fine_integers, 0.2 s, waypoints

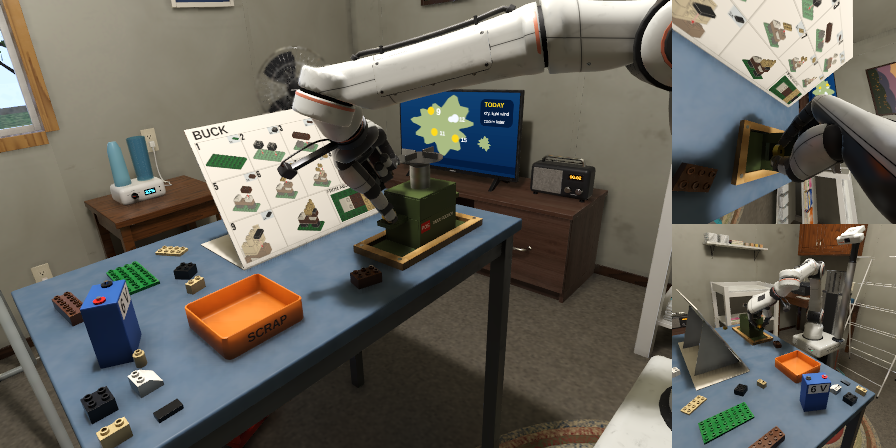R 604 91 97, -28 -43 -86, 84 -54 -1, 9, tips 22 44 177, 22 85 178, 9 62 99, -14 57 88, -30 56 80. Base. Camera 57 679 398, 71 -60 -37, -67 -74 -9
60377,9127,9743,24625,13578,-6765,856,2247,4353,17678,2213,8511,17772,923,6165,9907,-1385,5727,8824,-2983,5647,7981,0,0,0

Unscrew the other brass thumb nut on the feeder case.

60173,9253,9786,21430,17394,-5647,0,2246,5984,17261,2407,7145,17386,920,6123,9559,-1385,5827,8424,-2883,5747,7681,2,0,3
